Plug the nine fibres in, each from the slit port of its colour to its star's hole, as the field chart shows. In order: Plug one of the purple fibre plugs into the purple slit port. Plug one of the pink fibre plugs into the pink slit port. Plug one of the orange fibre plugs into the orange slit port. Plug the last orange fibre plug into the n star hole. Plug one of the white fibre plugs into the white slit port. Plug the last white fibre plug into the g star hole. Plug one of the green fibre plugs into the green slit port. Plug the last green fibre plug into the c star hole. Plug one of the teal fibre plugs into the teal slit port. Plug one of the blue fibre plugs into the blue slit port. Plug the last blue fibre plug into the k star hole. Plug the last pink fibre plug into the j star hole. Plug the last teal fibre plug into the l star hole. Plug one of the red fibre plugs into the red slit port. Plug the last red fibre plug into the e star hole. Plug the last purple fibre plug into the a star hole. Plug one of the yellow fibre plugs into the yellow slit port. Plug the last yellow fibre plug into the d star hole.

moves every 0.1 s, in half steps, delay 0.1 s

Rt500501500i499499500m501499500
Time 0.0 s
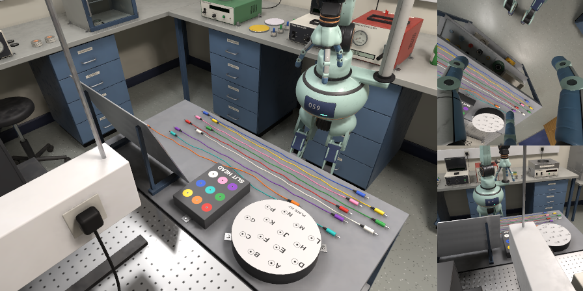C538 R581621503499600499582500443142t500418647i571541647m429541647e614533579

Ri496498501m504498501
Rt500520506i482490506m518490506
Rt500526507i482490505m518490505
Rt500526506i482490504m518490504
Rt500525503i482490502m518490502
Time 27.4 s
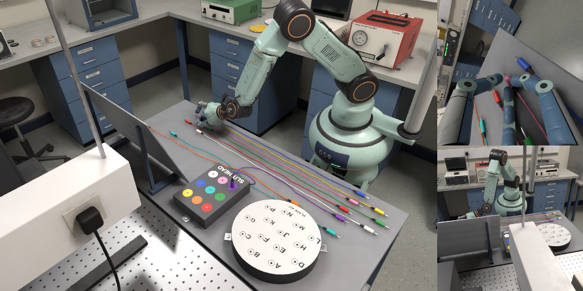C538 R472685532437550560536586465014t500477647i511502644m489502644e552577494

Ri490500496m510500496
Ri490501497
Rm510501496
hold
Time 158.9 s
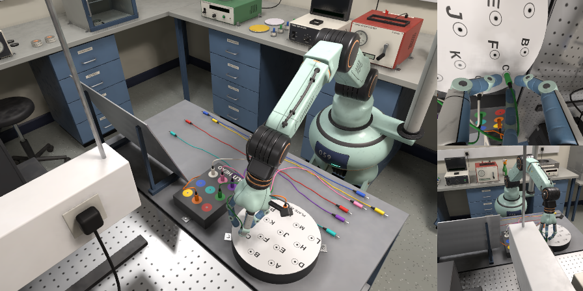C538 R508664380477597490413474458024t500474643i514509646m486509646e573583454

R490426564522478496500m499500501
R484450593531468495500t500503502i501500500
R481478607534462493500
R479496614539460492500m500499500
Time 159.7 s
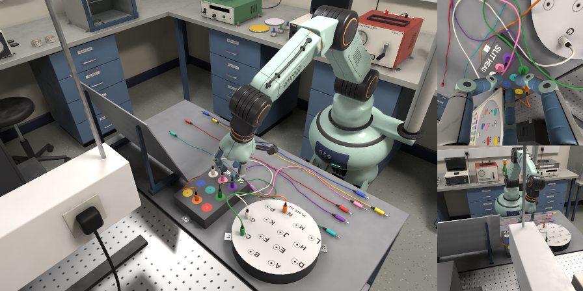C538 R500654423481595525446511417023t500477646i515509646m485509647e572574466

R471514597540460494500
R466516593540460494500
R460518591538460495500
R454520590540460494500
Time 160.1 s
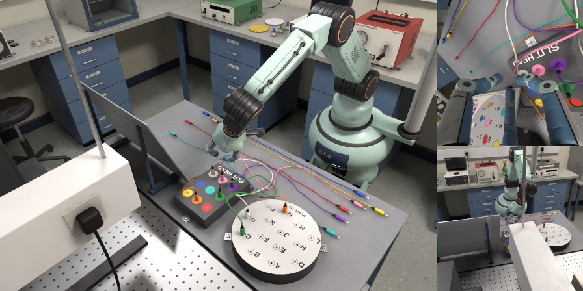C538 R493657443475586544473538411023t500477646i515510647m485509647e570573469

R449524586540460494500
R445526581537460493500
R443528581537460493500
R440528585538458495500
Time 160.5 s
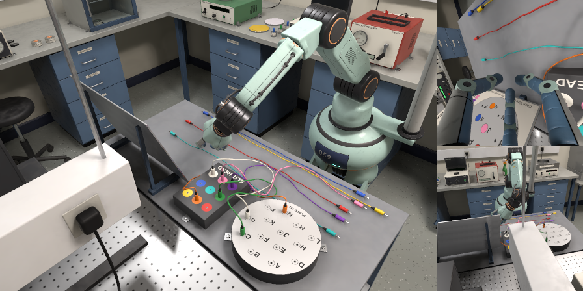C538 R481661462464574558501562422023t500477646i515509646m485509647e566575471

R437530587538458495500
R436532588538460495500
R434538587535462494500
R437542583534462495500
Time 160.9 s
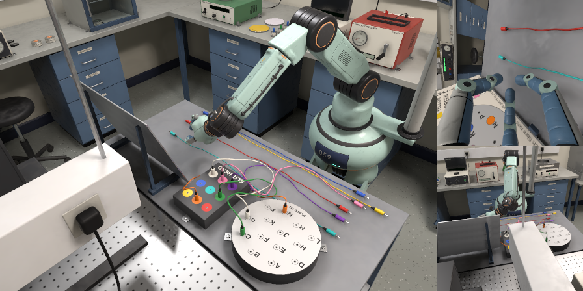C538 R467667481450559563524580445023t500477646i515509646m485509647e559579475

R446544571526468496500
R460542551520476498500
R471540535512486499500
R479532522504494499500
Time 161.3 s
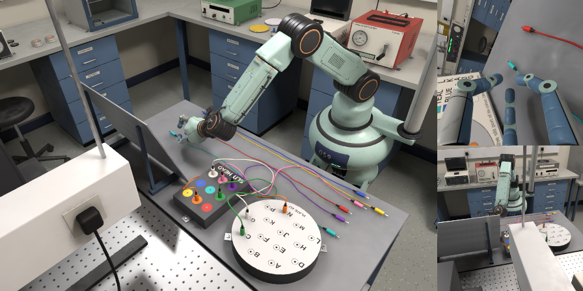C538 R457676493440550562535586463023t500477646i515509646m485509647e552584478

R488518511
hold
hold
hold
R489502515
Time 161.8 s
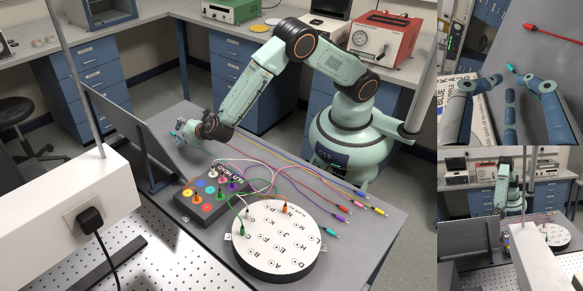C538 R455678495440550562535586464023t500477646i515509646m485509647e551586478

R478504531
R470508541500498500500
R470510541
R478518531
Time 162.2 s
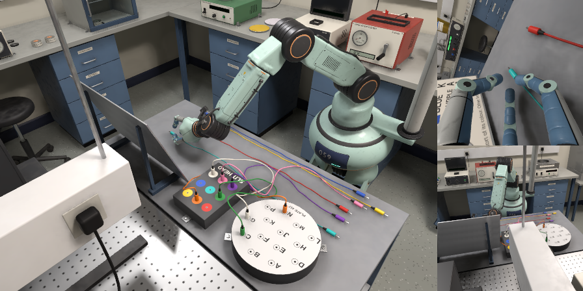C538 R450679501439550561535586464023t500477646i515509646m485509647e547588482

R486524518
R491524509
R498520504
R500512503
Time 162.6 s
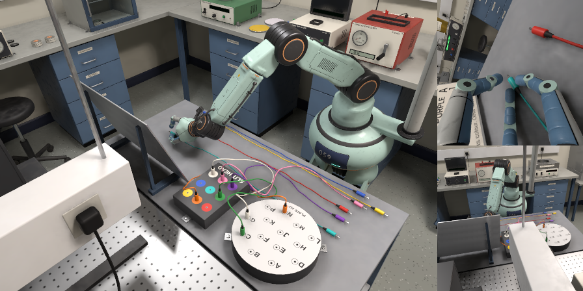C538 R448684505439550561535587464022t500477646i515508646m485507646e545591482

Ri500502501m500503500
Ri500505502m501507501
Ri500508502m502510501
Ri489500499m511502500
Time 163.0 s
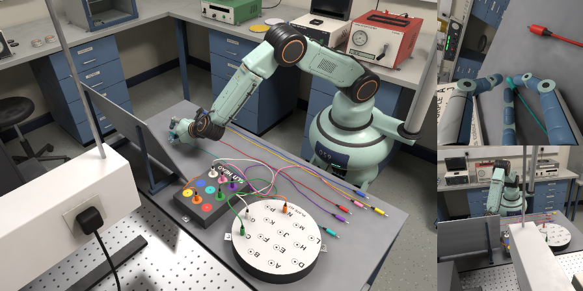C538 R448684505439550561535586464021t500477646i515506646m485506646e545591482

Ri483495491m517496491
R500508500i485495491
Ri488498493m512499493
Ri489501495m510502495
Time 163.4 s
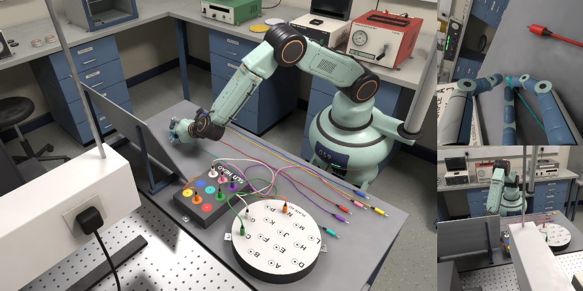C538 R448685505439550561535586464014t500477646i511503644m489503644e544591482

Rm510503496
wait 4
Ri484494490m516494490
hold
Rm516495490
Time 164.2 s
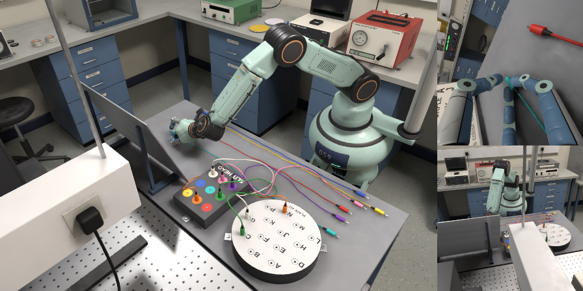C538 R448685505439550561535586464014t500477646i511502644m489502643e544591482

Ri485498492m515498492
hold
hold
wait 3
R503484498
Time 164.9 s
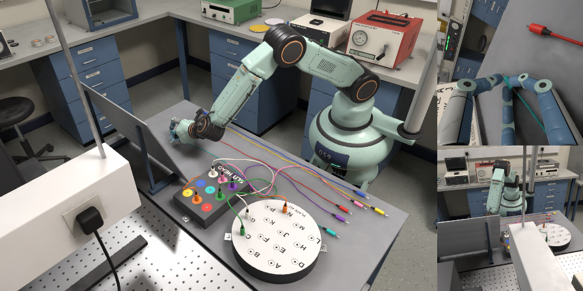C538 R448685505439550561535587464013t500477646i511500643m489500643e544592482

R509466491
R514448482492500496500
R519436472482504488500
R528428453469508481500
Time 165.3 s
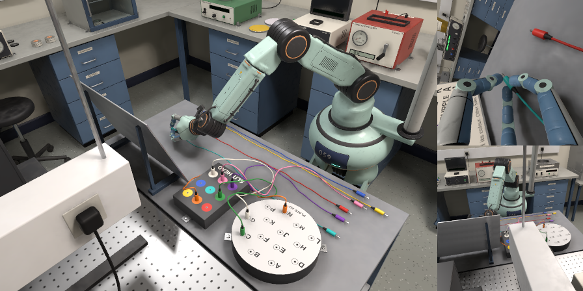C538 R450677502440554559537584461013t500477646i511500643m489500643e550583483

R534430431460510475500
R537438414455510471500
R537454411453512470500
R536464413453512470500
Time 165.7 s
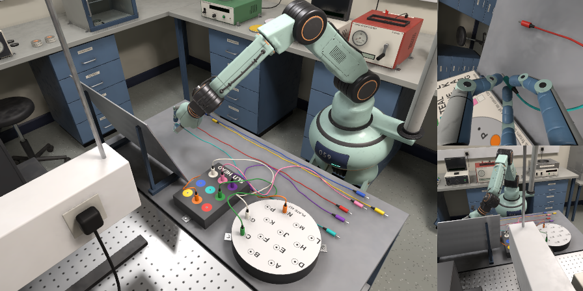C538 R458664487456578544546562437013t500477646i511500643m489500643e559574484

R534470414451510469500
R532472415451510469500
R532472418452510471500
R532474415451512469500
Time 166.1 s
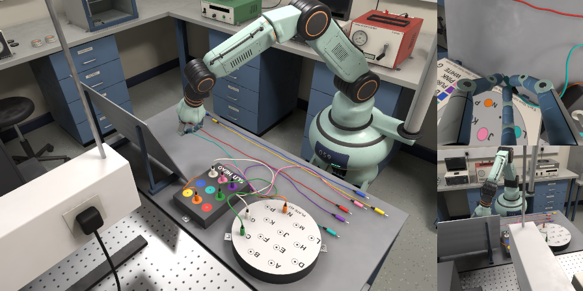C538 R466658468477596515550525417013t500477646i511500643m489500643e559573485

R533476417452512468500
R533476417453510470500
R534476414451510469500
R536484410451512469500
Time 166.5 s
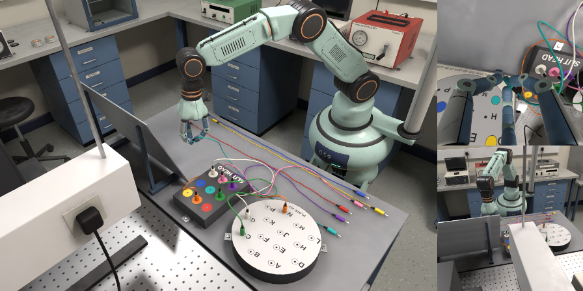C538 R474652449498598483545485412013t500477646i511500643m489500643e556576486

R538498409452512471500
R535520415456510473500
R531542423460508475500
R520554449473506483500
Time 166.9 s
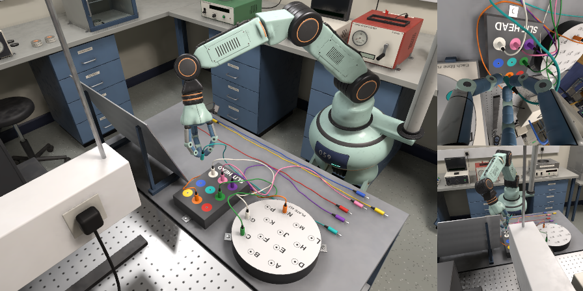C538 R482653429514586451532449420013t500477646i511500643m489500643e553580485

R511554467486504491500
R507546483494502495500
R506536488
R503522493
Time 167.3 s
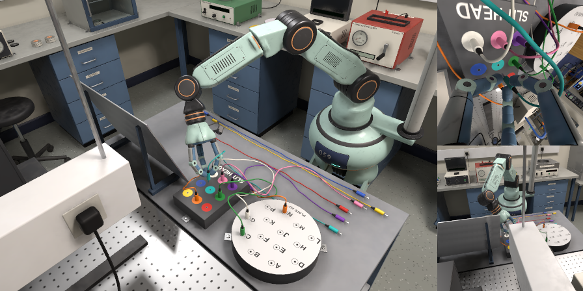C538 R485663422519580443526440425013t500477646i511500643m489500643e550584483

hold
hold
hold
hold
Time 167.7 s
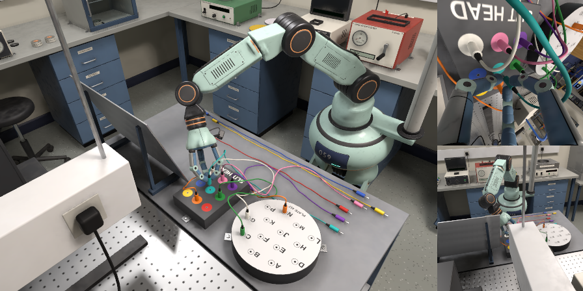C538 R485665421519580443526440425013t500477646i511500643m489500643e550584483

hold
hold
hold
hold
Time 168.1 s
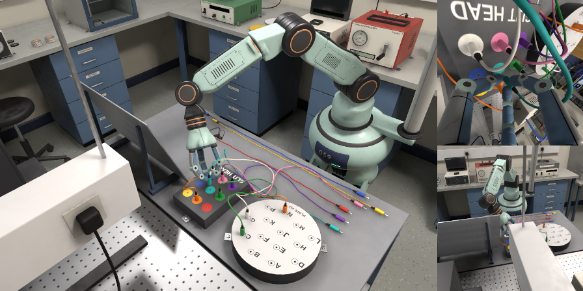C538 R485665421519580443526440425013t500477646i511500643m489500643e550584483

hold
hold
R501508504499500498500
R501516509496500495500
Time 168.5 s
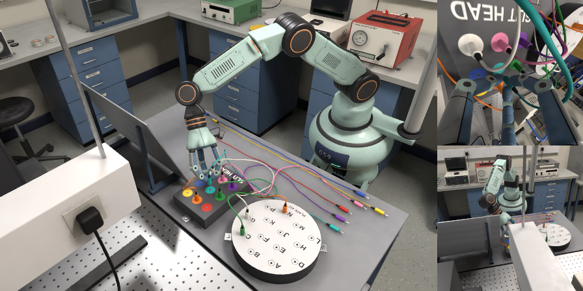C538 R485665421519580442526439425013t500477646i511500643m489500643e550584483

R501516504
R500512500
R499506496
R498504494
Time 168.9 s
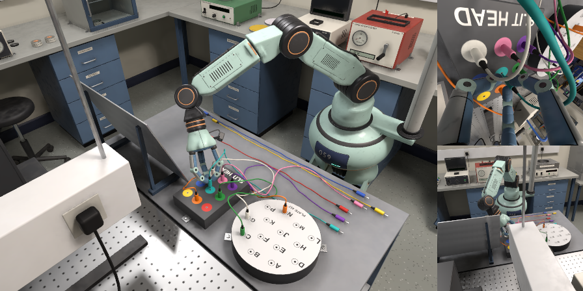C538 R485668422521578441525438426013t500477646i511500643m489500643e548586483

R498504494
R498506497
R500508500
R501510502
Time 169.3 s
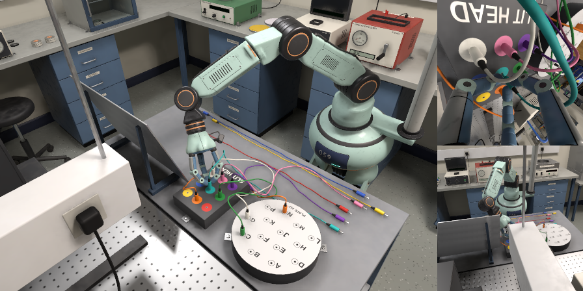C538 R485669421521578441525438426013t500477646i511500643m489500643e548587483

R500512503
R500512503
R501510502
hold
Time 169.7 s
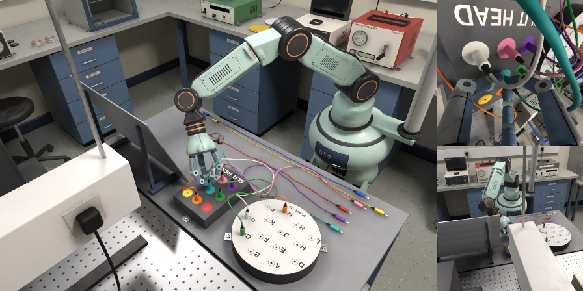C538 R485670422521578441525438426013t500477646i511501643m489501643e547587483

hold
hold
hold
hold
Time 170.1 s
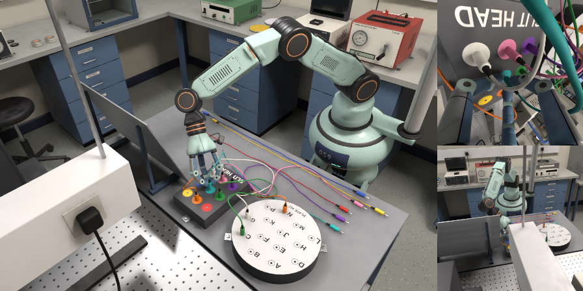C538 R485670422521578441525438426013t500477646i511501643m489501643e548587483

Ri507504499m493504499
hold
Ri507504499m493504499
Rt500499501i507504499m493504499
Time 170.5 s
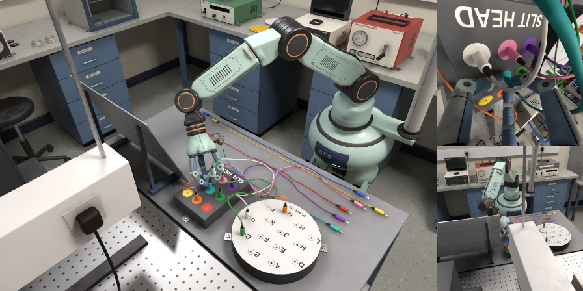C538 R485671422521578441525438426020t500478646i515504642m485504642e547587483

Ri508505500m492505500
Ri506503501m494503501
Rt500497501m497502501
Ri501500501
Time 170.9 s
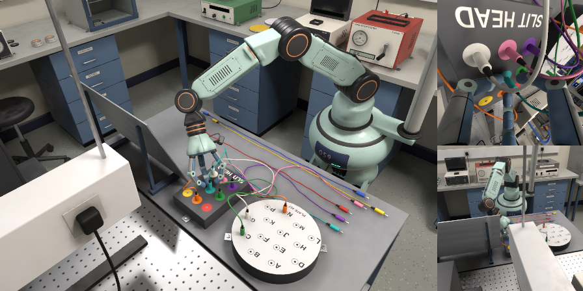C538 R485671422521578441525438426031t500478646i523508642m477508642e547587483

Rt500496501
Rt500495502
hold
Rt500495502
R500502500504500499500t500499500i500505504m499505505
R502500496522500506500
R505498489541498515500i499504503
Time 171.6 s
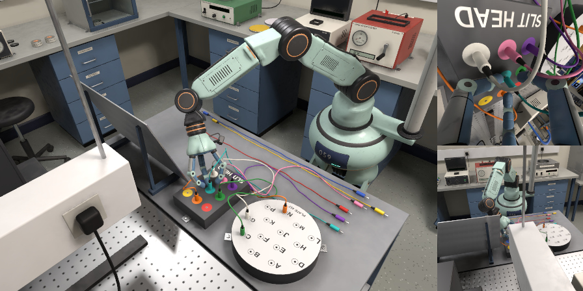C538 R485671422520580444525440424033t500478646i524511645m476511645e549586481

R505492486548498519500t500499501i496500501m503500501
R505492489548500519500i498500500m502500500
R501494494531500512500t500505498i495497498m506497498
R499496498512500506500t500501500i498499500m503498500
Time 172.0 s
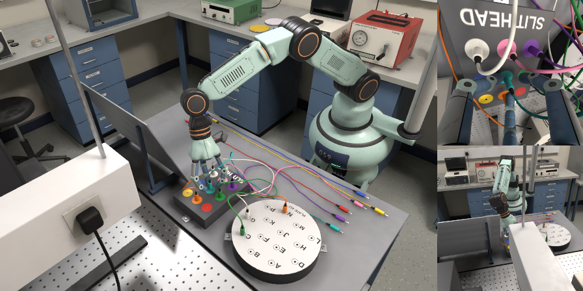C538 R486670420509596473531472409033t500477647i521512647m478513647e554585474

R498500501m502499500
Rt500498501
hold
hold
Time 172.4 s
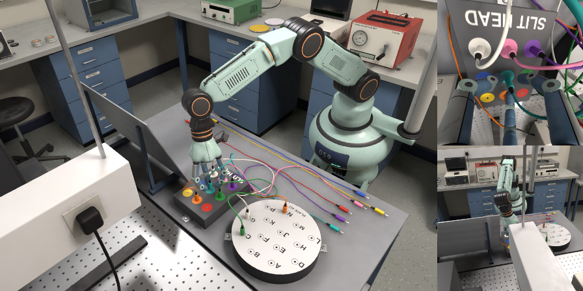C538 R485670420508597475531474409029t500478647i520511647m480511646e554584474

hold
Rt500506500i496497500m504498500
hold
Rt500506500i496497500m504498500
Rt500506500i495498500m504498500
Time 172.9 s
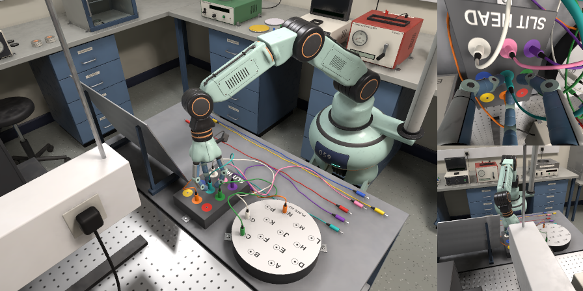C538 R485670420508597475531474409021t500483647i517509647m483510646e554584474

Rt500506500i495498500m504498500
Rt500506500i495498500m504497500
Rt500501499i495497500m504497500
Ri495497500m504497500
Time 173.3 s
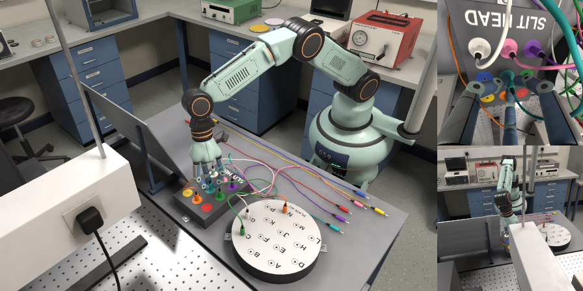C538 R485670420508597475531474409011t500488648i512507647m487508647e554584474

Rt500502499i499499500m501499500
Rt500513494i487493491m513493492
Rt500523488i476486481m524486482
Rt500529481i468482471m532482472
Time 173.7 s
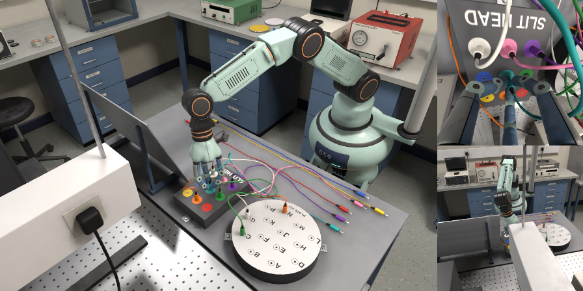C538 R485670420508597475531474409007t500489647i509505646m489506647e554584474

R499500498i469482473m531482473
hold
hold
hold
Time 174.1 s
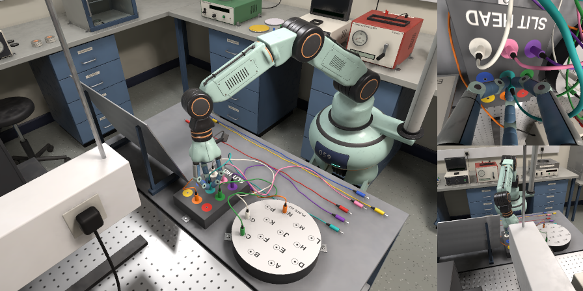C538 R485670420508597476531474409005t500490646i509505646m489506646e554585474

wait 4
R500500497
R500506497
R500512497
R500516497
R500520497
R500524497
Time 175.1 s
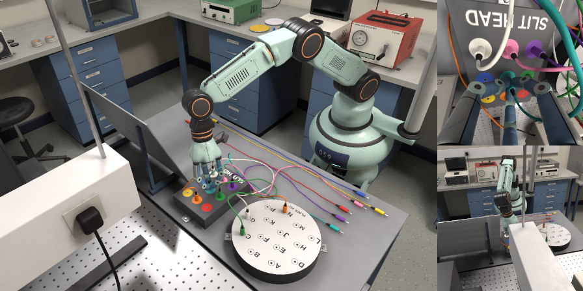C538 R485671420507597475531474409005t500491645i509506646m489507646e554585474

R500526497
hold
hold
R500512497
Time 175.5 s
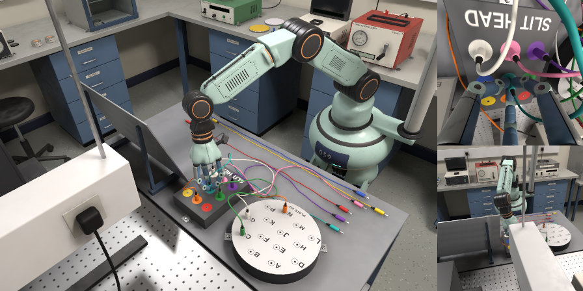C538 R485672421508597475531474409005t500491645i509506646m490507646e553585474

R500508497
hold
R499508496
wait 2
Rt500495498i502501498m498501498
Rt500491497i507504499m493504499
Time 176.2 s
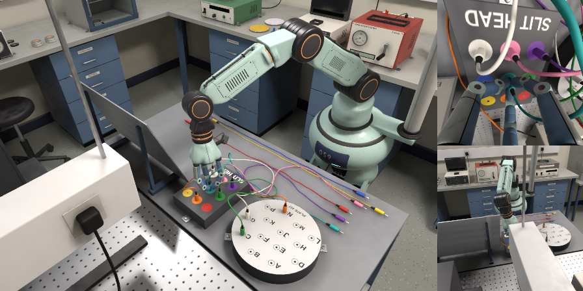C538 R485672421508597475531474409005t500491645i509506646m489507646e553585474

R500508497t500491497
Rt500490497i507505499m492506500
Rt500492502i504503501m498502501
Rt500496504i501500502m501499502
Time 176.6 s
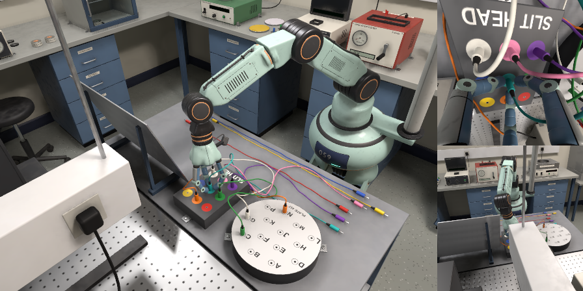C538 R485673420508597475531474409024t500480642i516510644m482511645e553585474

Rm503497502
Rt500500504i498498501
Rt500500504
Rt500500505
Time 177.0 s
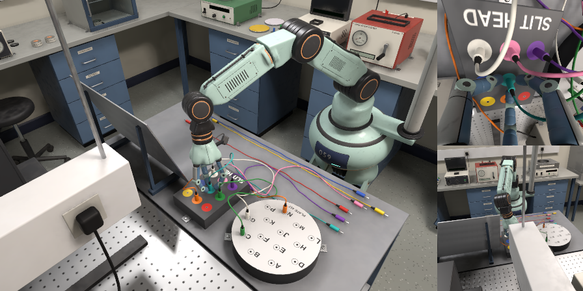C538 R485672420508597475531474409022t500479646i516509646m484509647e553585474

Rt500498504
Rt500495502
Rt500493500
R502506496t500491497
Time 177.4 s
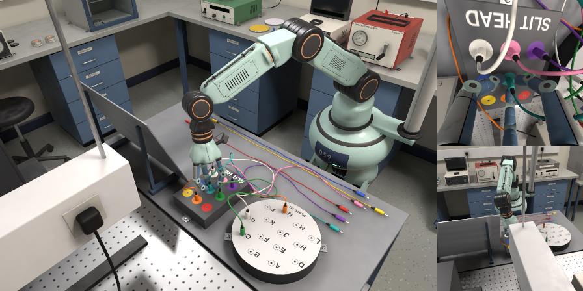C538 R485672421507597476531475408021t500480648i515509646m485509647e553585474

R500484500t500491497
R499456506t500491497
R501424522504498502500t500500499
R502410540512496506500t500504501
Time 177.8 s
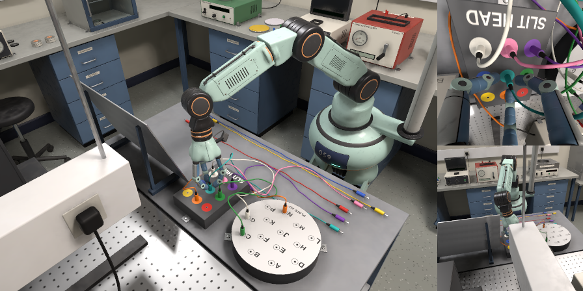C538 R485666421508597476531475409027t500471645i515509646m485509647e556582476

R505430575522492514500t500506502
R510458606530490518500
R513484621534488520500t500503501
R513502624538486522500
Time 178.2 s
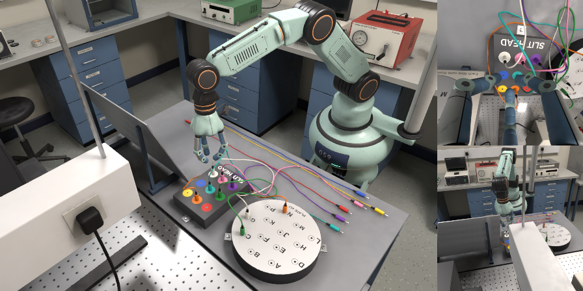C538 R487653440498600493539494408023t500476646i515509646m485509647e565570482

R514514625540486525500
R514518625543486526500
R513522624543486526500
R513526624543486526500
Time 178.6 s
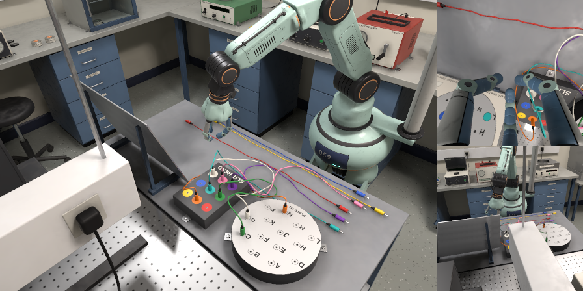C538 R489656468479596520546528415022t500478647i515509646m485509647e576561488

R513530624543486526500
R513534627544484527500
R511536625543484526500
R510538623542486524500
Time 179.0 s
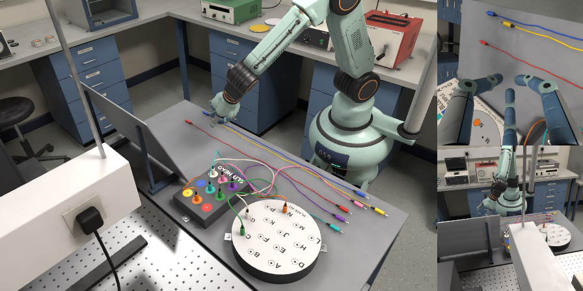C538 R491662496459580544545560434022t500478647i515509646m485509647e580558491

R506542621539488523500
R502548615535488521500
R494550594527490517500
R489548567519492513500
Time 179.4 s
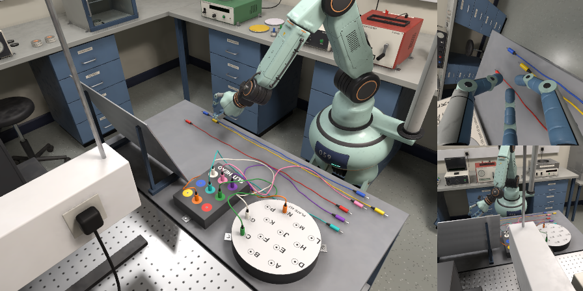C538 R491670521443558558539581457022t500478647i515509646m485509647e572562492

R484542543513494508500
R484536526506498505500
R489522513
hold
